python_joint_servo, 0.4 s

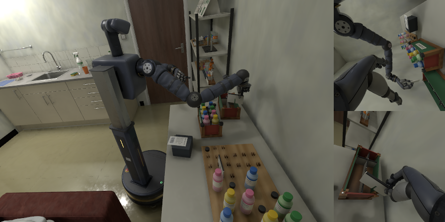R joints -21 56 59 72 72 -77 -39, 318 -741 997, 2 0 -100, 99 -13 2, 0, tips 15 40 123, 23 54 126, 7 53 125, -10 43 56, -22 42 51. L joints 74 -13 -95 54 -14 59 11, 387 -333 1074, -4 -96 -28, 98 1 -18, 96, tips 15 12 123, 21 -106 124, 4 -106 125, -13 -107 122, -28 -104 102. Torso joints 772. Base. Camera -756 -765 1572, 73 42 -54, 42 -90 -13
right.servo_j([-0.371, 0.977, 1.033, 1.263, 1.259, -1.352, -0.689])
right.gripper.move(0.000)
right.move_thumb(0.015, 0.040, 0.123)
right.move_index(0.023, 0.054, 0.126)
right.move_middle(0.007, 0.053, 0.125)
right.move_ring(-0.010, 0.043, 0.056)
right.move_little(-0.022, 0.042, 0.051)
left.servo_j([1.287, -0.232, -1.657, 0.947, -0.244, 1.027, 0.189])
left.gripper.move(0.096)
left.move_thumb(0.015, 0.012, 0.123)
left.move_index(0.021, -0.106, 0.124)
left.move_middle(0.004, -0.106, 0.125)
left.move_ring(-0.013, -0.107, 0.122)
left.move_little(-0.028, -0.104, 0.102)
torso.move(0.772)
base.move(0.000, 0.000, 0.000)

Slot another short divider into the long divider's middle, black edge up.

right.servo_j([-0.122, 1.087, 0.678, 1.119, 1.420, -1.344, -0.891])
right.move_thumb(0.024, 0.088, 0.089)
right.move_index(0.017, 0.027, 0.110)
right.move_middle(0.003, 0.028, 0.108)
right.move_little(-0.021, 0.042, 0.051)
left.servo_j([1.287, -0.232, -1.657, 0.947, -0.244, 1.028, 0.188])
